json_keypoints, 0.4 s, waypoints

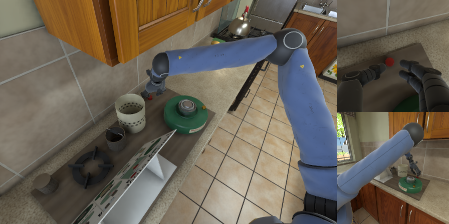R 951 -158 73, 42 -18 -89, -17 -98 12, 33, tips 0 -28 175, 15 26 177, -15 27 177. Camera 372 279 739, 46 -47 -75, -64 -76 8
{"arm": {"points": [900.6, -136.1, 179.7, 955.6, -132.4, 69.9, 946.8, -183.9, 76.4], "thumb": [0.0, -28.5, 174.8], "index": [15.2, 26.3, 176.9], "middle": [-15.2, 27.0, 177.0]}}

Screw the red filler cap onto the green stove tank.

{"arm": {"points": [964.4, -151.6, 178.1, 979.6, -125.6, 58.0, 969.3, -185.8, 59.2], "thumb": [0.0, -32.6, 176.5], "index": [15.2, 30.5, 178.4], "middle": [-15.2, 31.4, 178.5]}}
